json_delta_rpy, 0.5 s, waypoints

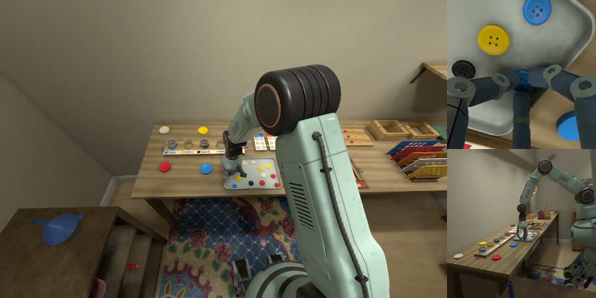R 449 124 24, 1 5 -100, 8 100 5, 14, tips 0 -11 145, 14 7 145, -16 9 145. Base. Camera 48 201 734, 61 -7 -79, -12 -99 0

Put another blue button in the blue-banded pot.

{"arm": {"position": {"x": 26.5, "y": 44.9, "z": 62.8}, "grip": 0.00, "thumb": {"thumb_x": 0.0, "thumb_y": 5.8, "thumb_z": -2.6}, "index": {"index_x": -7.7, "index_y": -3.8, "index_z": -3.4}, "middle": {"middle_x": 6.8, "middle_y": -4.1, "middle_z": -3.5}}}
